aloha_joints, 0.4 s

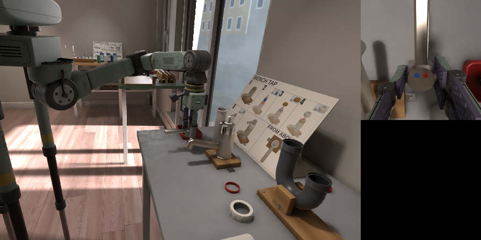R joints -47 102 79 106 75 97 110, 692 -62 87, 0 0 -100, -16 99 0, 36. Torso joints 600. Base. Camera 546 -754 402, 14 92 -37, 99 -13 7
[-0.823, 1.784, 1.382, 1.851, 1.308, 1.690, 1.914, 0.30, 0.600, 0.000, 0.000, 0.000]

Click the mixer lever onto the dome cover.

[-0.585, 1.896, 1.358, 1.453, 1.262, 1.810, 2.036, 0.00, 0.600, 0.000, 0.000, 0.000]
